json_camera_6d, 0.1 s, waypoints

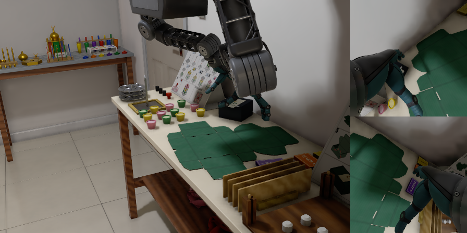R 230 -5 1311, -28 94 18, 96 25 15, 96, tips 15 -35 107, 21 128 108, 4 129 110, -13 129 106. L 204 -87 1561, -15 93 33, -93 -2 -37, 96, tips 16 35 108, 21 -128 109, 4 -129 110, -13 -128 107. Base. Camera 1427, -5 -94 -35
{"right": {"position": [0.230, -0.005, 1.311], "rotation": [-0.091, -0.217, 0.972, 0.956, 0.254, 0.146], "gripper": 0.096, "thumb": [0.015, -0.035, 0.107], "index": [0.021, 0.128, 0.108], "middle": [0.004, 0.129, 0.110], "ring": [-0.013, 0.129, 0.106]}, "left": {"position": [0.204, -0.087, 1.561], "rotation": [0.339, 0.360, -0.869, -0.929, -0.020, -0.370], "gripper": 0.096, "thumb": [0.016, 0.035, 0.108], "index": [0.021, -0.128, 0.109], "middle": [0.004, -0.129, 0.110], "ring": [-0.013, -0.128, 0.107]}, "base": [0.000, 0.000, 0.000]}

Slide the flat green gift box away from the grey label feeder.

{"right": {"position": [0.230, 0.033, 1.328], "rotation": [-0.098, -0.220, 0.971, 0.955, 0.254, 0.154], "gripper": 0.096, "thumb": [0.016, -0.029, 0.113], "index": [0.021, 0.124, 0.111], "middle": [0.004, 0.127, 0.110], "ring": [-0.013, 0.125, 0.109]}, "left": {"position": [0.204, -0.049, 1.577], "rotation": [0.338, 0.360, -0.869, -0.929, -0.021, -0.370], "gripper": 0.096, "thumb": [0.016, 0.023, 0.117], "index": [0.021, -0.116, 0.118], "middle": [0.004, -0.116, 0.119], "ring": [-0.013, -0.117, 0.116]}, "base": [0.000, 0.000, -0.001]}
